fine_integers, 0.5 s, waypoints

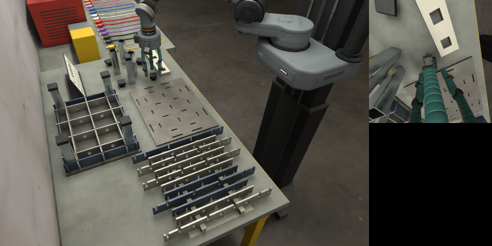R 474 -395 50, 0 0 -100, -96 -27 0, 57. Base. Camera 806 684 783, -30 -65 -70, -91 42 0
47427,-39504,4953,25025,-18961,-42,5728,0,0,0

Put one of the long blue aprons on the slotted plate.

48579,-31236,10017,25065,-18998,-34,2431,1,2,0
